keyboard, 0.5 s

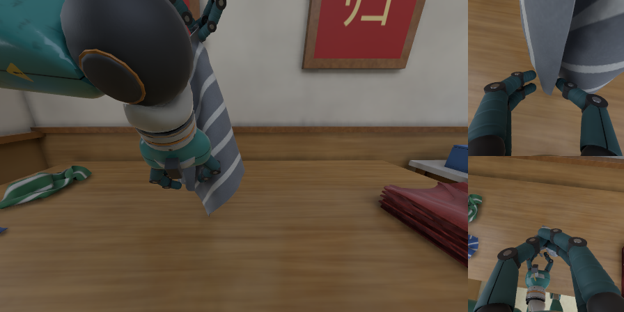R -63 -131 336, -11 82 56, 98 -1 20, 0, tips 0 -6 145, 12 -4 143, -12 6 147. L -88 137 282, -10 74 67, 99 0 14, 30, tips 0 24 145, 12 -23 147, -12 -23 147. Base. Head 0 18. Camera 1088, 0 31 95, 100 0 0

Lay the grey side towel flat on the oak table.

L> x17 thumb 0 -7 0 index 0 7 0 middle 0 7 0
